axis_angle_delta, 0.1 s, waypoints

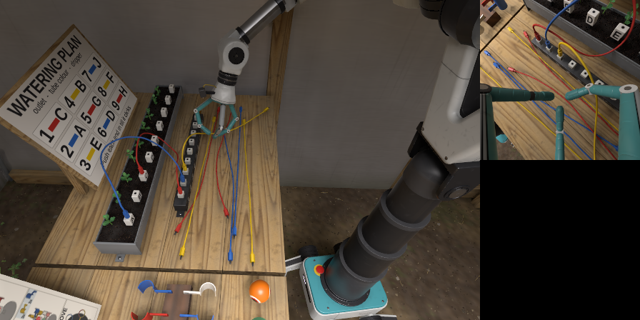R 487 -346 106, 29 32 -90, 6 -95 -32, 23, tips 0 -18 168, 16 9 168, -15 9 168. Base. Camera 473 331 786, -8 -65 -76, -99 11 1

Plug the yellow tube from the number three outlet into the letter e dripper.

position: -2.9 -7.7 1.0; rotation: -0.75 0.66 0.08 13.9; gripper: 2.3; thumb: 0.0 0.0 0.0; index: -0.1 0.0 0.0; middle: 0.0 0.0 0.0
base: 0.0 0.0 0.0
